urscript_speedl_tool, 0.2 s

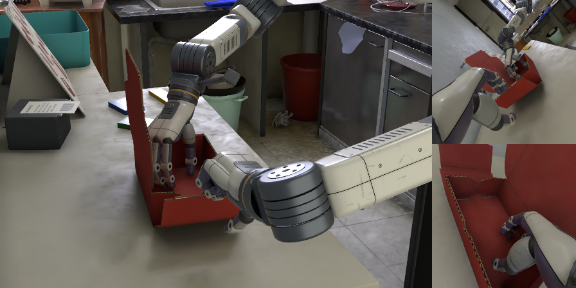R -71 512 1054, 12 99 -12, -59 -3 -81, 49, tips 15 15 125, 23 78 126, 6 79 125, -10 40 66, -22 39 60. L 12 429 779, -33 82 46, 21 54 -81, 47, tips 15 -16 124, 23 -78 126, 6 -78 125, -10 -40 66, -21 -39 60. Base. Camera 1311, 0 39 92, 100 0 0

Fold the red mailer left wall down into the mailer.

speedl(in_tool([0.000, 0.000, 0.000, 0.00, 0.00, 0.00]), a=5) # right
rq_move(122) # right
set_thumb([0.000, 0.000, 0.000]) # right
set_index([0.000, 0.000, 0.000]) # right
set_middle([0.000, 0.000, 0.000]) # right
set_ring([0.000, 0.000, 0.000]) # right
set_little([0.000, 0.000, 0.000]) # right
speedl(in_tool([0.010, 0.015, 0.036, 0.05, 0.00, -0.01]), a=5) # left
rq_move(130) # left
set_thumb([0.000, 0.000, 0.000]) # left
set_index([0.000, 0.000, 0.000]) # left
set_middle([0.000, 0.000, 0.000]) # left
set_ring([0.000, 0.000, 0.000]) # left
set_little([0.000, 0.000, 0.000]) # left
set_base([0.000, 0.000, 0.00])
